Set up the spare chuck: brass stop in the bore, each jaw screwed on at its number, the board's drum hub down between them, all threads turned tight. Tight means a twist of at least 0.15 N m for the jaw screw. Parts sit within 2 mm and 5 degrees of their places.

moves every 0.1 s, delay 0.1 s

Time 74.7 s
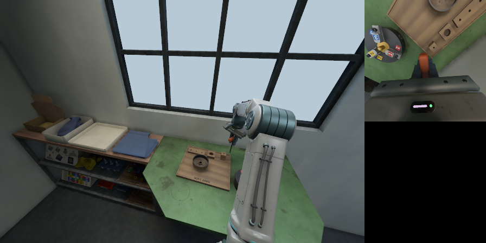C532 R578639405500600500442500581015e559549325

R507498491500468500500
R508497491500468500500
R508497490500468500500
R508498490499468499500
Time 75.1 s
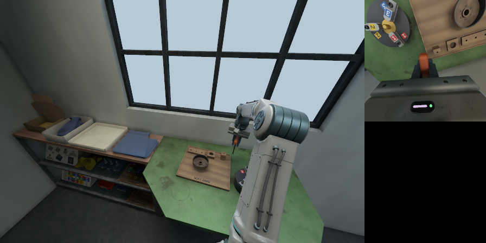C532 R581638402500600500414500551015e563547321

R508498490499468499500
R507498491500467500500
R507498490500467500500
R508497490500468500500
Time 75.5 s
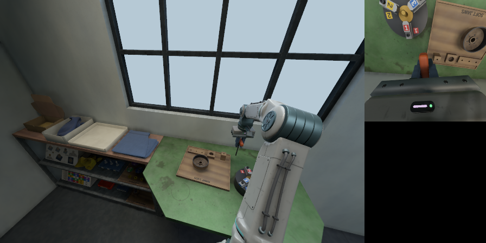C532 R585637397500600500400500501015e566546317

R508497491500468500500e512499489
R508498491500468500500e513500489
R508498490500468500500
R507498490500468500500
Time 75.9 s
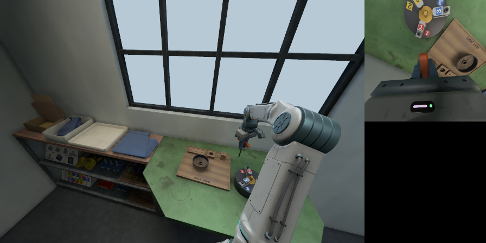C532 R588636393500600500410500456015e571545313

R507497490500467499500
R507498491500467500500
R507498491500468500500
R508499491499468500500
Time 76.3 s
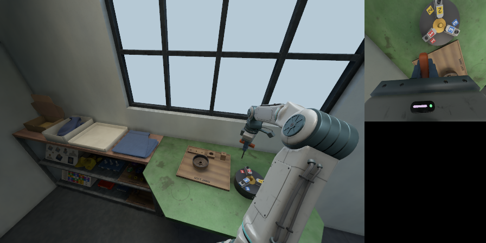C532 R591635389500600500440500420015e574545309

R508498490500468499500
R507499490500468500500
R507500490500468500500e513502489
R508501491500468500500
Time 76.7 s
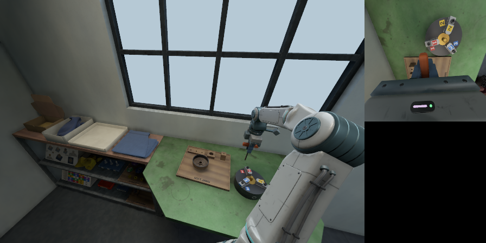C532 R594634385500600500481500402015e578545305

R508503491500468500500
R506505491500470500500
R505507493500476500500
R505509495500483500500
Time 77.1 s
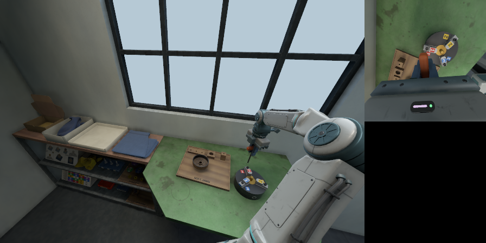C532 R597636382500600500525500403015e583546300

R503509497500490500500
R501508499500495500500
R500506499
R500504500
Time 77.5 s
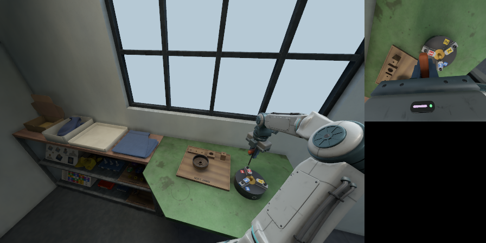C532 R598640381500600500538500407015e586547300

R500502500
R500501500
hold
hold
hold
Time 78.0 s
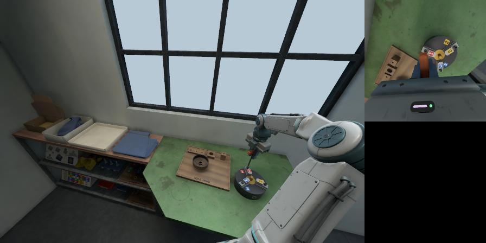C532 R598641381500600500538500407015e586548300

R500503500500497499500
R501507499500494499500
R501507499500495500500
R500505499
R500504500
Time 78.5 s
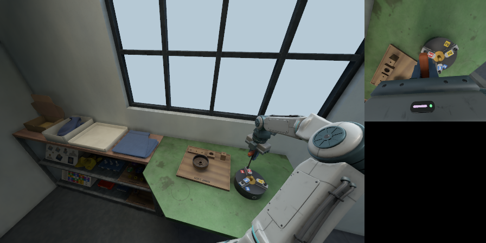C532 R598643380500600500543500410015e587549300

R500504500500501500500
hold
R500501500500501500500
hold
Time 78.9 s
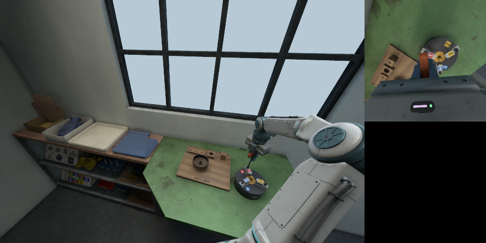C532 R598644380500600500542501409015e587549300

hold
R500500500500525500500
R500499500500549500500
R500499500500561500500e483492508
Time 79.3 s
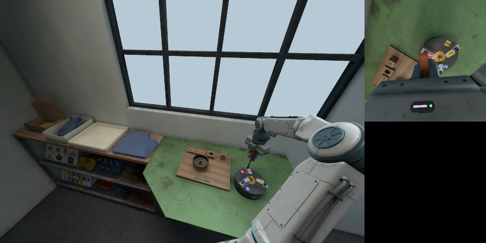C532 R598645380499600501531501405015e586549301

R500499500499561500500
R500499500500561500500
R500499500500562499500
R500499500500562499500
